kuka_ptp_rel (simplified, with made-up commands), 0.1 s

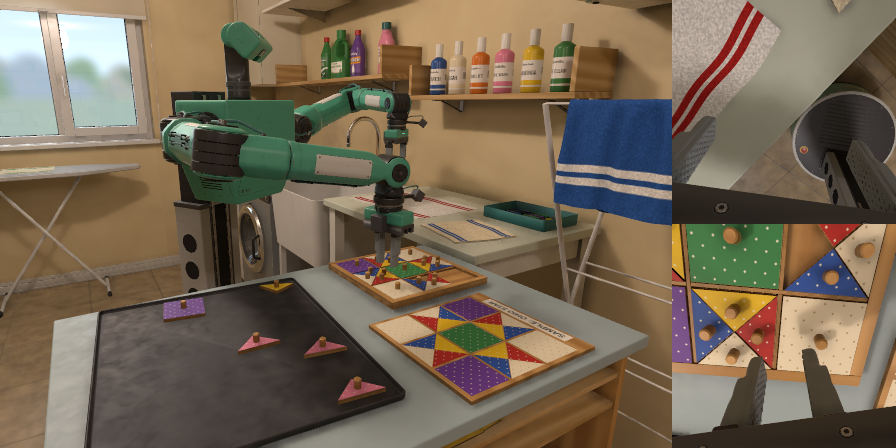R joints 91 35 -100 92 -89 81 -18, 628 -171 81, 0 0 -100, 96 -26 0, 31. L joints -10 105 17 127 106 -87 40, 406 412 222, 0 0 -100, 0 -100 0, 110. Torso joints 645. Base. Camera 1021 -1093 439, -48 84 -26, 87 50 -1

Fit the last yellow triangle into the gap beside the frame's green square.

R: PTP_REL {A1 0.21, A2 3.48, A3 -0.15, A4 5.02, A5 -0.68, A6 0.10, A7 -4.01}
